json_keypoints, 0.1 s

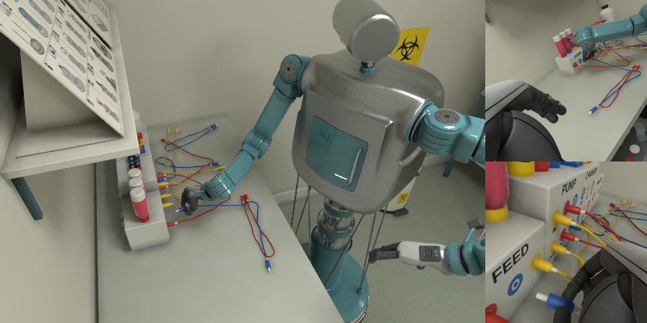R 510 -308 66, 51 -13 -85, -33 -94 -5, 2, tips 17 34 106, 18 57 108, 7 45 62. L 292 327 251, -18 -34 -92, -64 75 -15, 96, tips 15 12 123, 21 -106 124, 4 -106 125. Base. Camera 900 455 978, -51 -58 -64, -75 66 0
{"right": {"points": [448.8, -292.0, 167.8, 513.5, -297.5, 66.3, 506.2, -318.0, 65.1], "thumb": [17.1, 33.9, 106.3], "index": [18.4, 56.6, 108.2], "middle": [6.5, 44.8, 62.4]}, "left": {"points": [313.2, 367.5, 361.7, 254.6, 370.9, 242.0, 328.7, 283.4, 259.4], "thumb": [15.2, 12.0, 123.1], "index": [21.2, -105.7, 124.2], "middle": [4.1, -106.2, 125.3]}, "base": [0.0, 0.0, 0.000]}

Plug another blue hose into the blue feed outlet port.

{"right": {"points": [466.1, -303.7, 153.0, 529.8, -314.5, 51.4, 521.8, -332.8, 50.3], "thumb": [18.1, 47.9, 98.8], "index": [21.4, 41.6, 98.7], "middle": [6.5, 44.5, 63.2]}, "left": {"points": [313.3, 367.6, 361.0, 254.7, 371.1, 241.3, 328.8, 283.5, 258.7]}, "base": [0.2, -0.1, 0.000]}
